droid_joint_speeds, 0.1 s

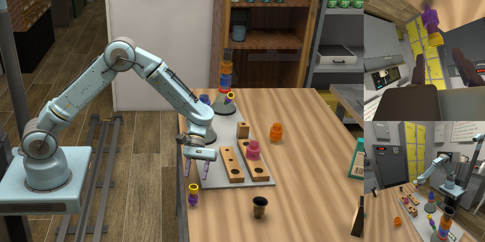R joints -9 40 -16 97 -64 76 -67, 554 -161 102, -22 -73 -65, 93 -36 8, 45. Torso joints 483. Base. Camera 467 -1154 869, 5 86 -50, 100 -5 2

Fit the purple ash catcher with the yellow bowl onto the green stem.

[0.12, 0.00, 0.04, -0.19, 0.36, 0.15, 0.23, 0.37, 0.000, 0.000, 0.000, 0.00]
